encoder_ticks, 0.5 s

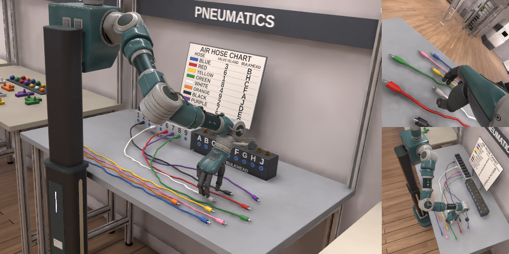R joints -48 45 30 95 51 -106 172, 67 -519 41, 0 0 -100, -99 17 0, 45, tips 15 17 125, 23 77 125, 6 77 125, -10 41 66, -21 39 59. Torso joints 894. Base. Camera -1106 -1118 714, 81 48 -32, 53 -85 6
1507,2554,2388,3131,2629,844,4004,45,15,17,125,23,77,125,6,77,125,-10,41,66,-21,39,59,894,0,0,2048

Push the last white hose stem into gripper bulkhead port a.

1524,2552,2358,3113,2611,869,3991,28,15,24,125,23,68,125,6,67,125,-10,41,66,-21,39,59,894,0,0,2048
